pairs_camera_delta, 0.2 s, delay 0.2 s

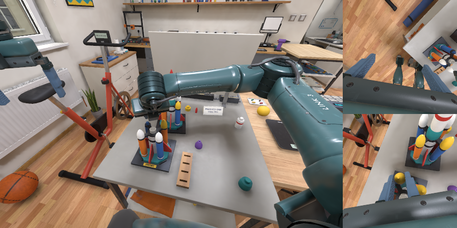R -79 3 500, -16 31 94, 96 -19 22, 24. L -346 -46 324, 0 79 61, 95 -19 24, 110. Base. Camera 486, 0 -79 -62

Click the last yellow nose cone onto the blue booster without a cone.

R: position x=-11 y=+6 z=-2 rotation rx=+0.0 ry=-0.7 rz=+0.1 grip=-24 | L: position x=+1 y=+0 z=+0 | base forward=+0 left=+0 turn_left=+0.0
